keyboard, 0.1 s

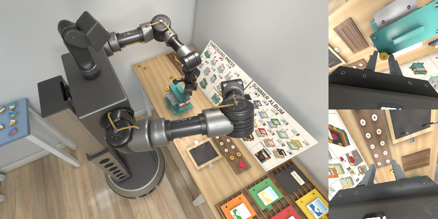R 286 873 482, -1 100 0, -94 0 -34, 46. L 119 875 664, 1 100 -1, 23 1 97, 31. Base. Camera 1027, -3 84 54, 100 4 0

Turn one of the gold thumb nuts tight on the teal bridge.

L> x17
